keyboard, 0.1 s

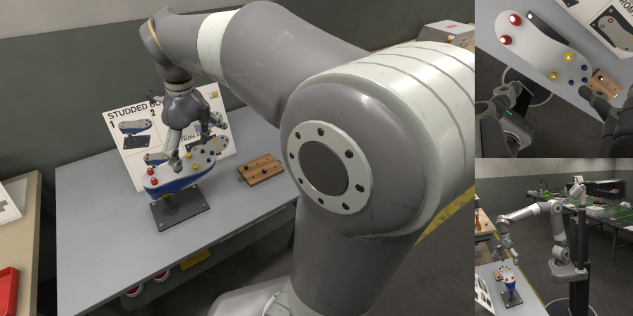R -122 424 445, 0 100 0, 46 0 89, 94, tips 0 -66 176, 30 123 158, 0 52 178, -30 120 161. Base. Head -14 46. Camera 693, 0 72 70, 100 0 0

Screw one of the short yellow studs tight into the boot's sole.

> f3 q10 x19 thumb 0 2 0 middle 0 -4 0
